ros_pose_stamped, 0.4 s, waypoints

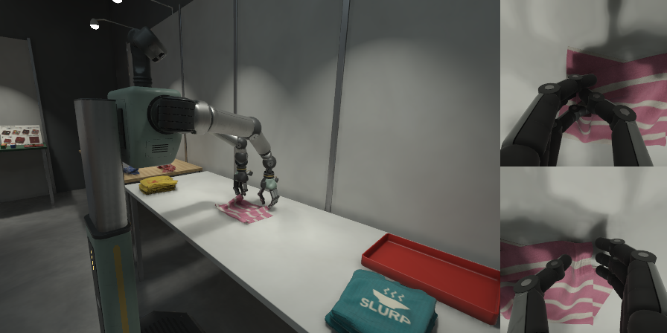R 658 -89 40, -2 0 -100, 25 -97 -1, 33, tips 0 -26 145, 23 24 146, 0 24 146, -23 24 147. L 606 82 55, -1 0 -100, 3 -100 0, 0, tips 0 3 142, 23 7 141, 0 -13 149, -23 8 141. Base. Camera -274 -970 533, 65 72 -22, 74 -67 1
right_pose: {position: {x: 0.6584, y: -0.0887, z: 0.0401}, orientation: {x: -0.992, y: -0.127, z: 0.008, w: 0.002}}
right_gripper: {position: 0.0327}
right_thumb: {thumb_x: 0.0000, thumb_y: -0.0261, thumb_z: 0.1448}
right_index: {index_x: 0.0230, index_y: 0.0243, index_z: 0.1464}
right_middle: {middle_x: 0.0000, middle_y: 0.0243, middle_z: 0.1465}
right_ring: {ring_x: -0.0230, ring_y: 0.0244, ring_z: 0.1467}
left_pose: {position: {x: 0.6065, y: 0.0823, z: 0.0548}, orientation: {x: 1.000, y: 0.013, z: -0.004, w: 0.001}}
left_gripper: {position: 0.0000}
left_thumb: {thumb_x: 0.0000, thumb_y: 0.0027, thumb_z: 0.1420}
left_index: {index_x: 0.0230, index_y: 0.0074, index_z: 0.1411}
left_middle: {middle_x: 0.0000, middle_y: -0.0131, middle_z: 0.1489}
left_ring: {ring_x: -0.0230, ring_y: 0.0077, ring_z: 0.1411}
base: {forward: 0.0000, left: 0.0000, turn_left: 0.000}

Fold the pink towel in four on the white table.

right_pose: {position: {x: 0.6581, y: -0.0883, z: 0.0376}, orientation: {x: -0.992, y: -0.127, z: 0.007, w: 0.002}}
right_gripper: {position: 0.0330}
right_thumb: {thumb_x: 0.0000, thumb_y: -0.0263, thumb_z: 0.1447}
right_index: {index_x: 0.0230, index_y: 0.0244, index_z: 0.1463}
right_middle: {middle_x: 0.0000, middle_y: 0.0242, middle_z: 0.1464}
right_ring: {ring_x: -0.0230, ring_y: 0.0245, ring_z: 0.1466}
left_pose: {position: {x: 0.6066, y: 0.0821, z: 0.0552}, orientation: {x: 1.000, y: 0.013, z: -0.003, w: 0.001}}
left_thumb: {thumb_x: 0.0000, thumb_y: -0.0128, thumb_z: 0.1323}
left_index: {index_x: 0.0230, index_y: 0.0070, index_z: 0.1404}
left_middle: {middle_x: 0.0000, middle_y: 0.0070, middle_z: 0.1405}
left_ring: {ring_x: -0.0230, ring_y: 0.0087, ring_z: 0.1407}
base: {forward: 0.0002, left: 0.0000, turn_left: 0.000}
